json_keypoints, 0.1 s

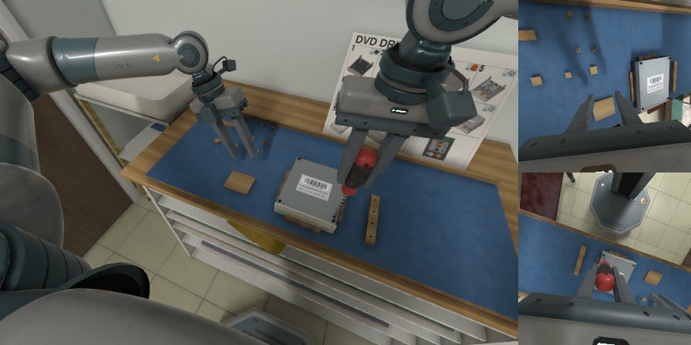R 417 -25 202, -1 1 -100, -17 98 1, 32. L 506 238 79, -1 -40 -92, -2 -92 40, 50. Camera 126 31 509, 59 25 -77, 39 -92 0
{"right": {"points": [418.0, -26.9, 321.7, 421.9, -51.0, 201.4, 413.0, 0.0, 202.1]}, "left": {"points": [507.5, 286.0, 188.8, 505.6, 205.8, 92.9, 507.2, 270.1, 64.7]}}

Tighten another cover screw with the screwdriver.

{"right": {"points": [416.7, -24.7, 322.0, 432.1, -37.4, 201.7, 399.8, -9.3, 202.2]}, "left": {"points": [507.3, 286.2, 188.6, 505.4, 206.0, 92.7, 507.0, 270.3, 64.6]}}
